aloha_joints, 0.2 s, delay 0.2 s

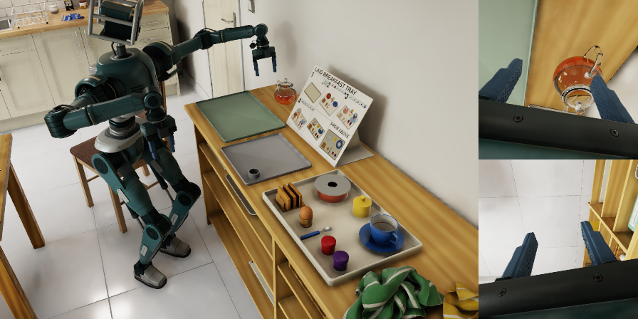R joints 118 66 -104 106 -76 97 -110, 422 -326 207, 1 0 -100, 50 87 1, 58. L joints 91 84 -81 72 97 -91 -51, 420 590 152, 16 -14 -98, 63 77 0, 90. Torso joints 381. Base. Camera 1253 -1312 976, -40 74 -55, 90 44 -6
[1.584, 1.470, -1.422, 1.257, 1.690, -1.594, -0.886, 0.82, 2.056, 1.147, -1.815, 1.857, -1.330, 1.696, -1.917, 0.53, 0.381, 0.000, 0.000, 0.000]

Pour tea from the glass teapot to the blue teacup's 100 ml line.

[1.574, 1.439, -1.426, 1.200, 1.690, -1.585, -0.923, 0.49, 2.055, 1.145, -1.815, 1.855, -1.330, 1.696, -1.918, 0.53, 0.381, 0.000, 0.000, 0.000]
